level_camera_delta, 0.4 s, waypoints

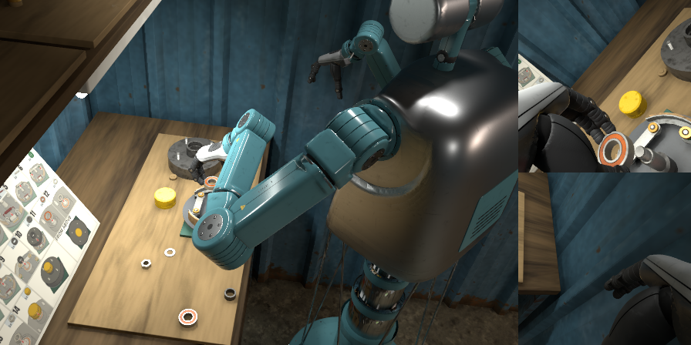R 253 709 1299, 0 100 0, -65 0 76, 96, tips 15 -12 123, 21 106 124, 4 106 125. L -60 796 934, 0 100 0, 96 0 -28, 36, tips 15 -22 124, 24 -72 125, 7 -72 125. Base. Camera 962, 5 63 77, 100 -7 0

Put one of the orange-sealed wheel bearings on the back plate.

R500500500500500500500 L507510517500500500486t501490498i499505499m500504499 B500500500
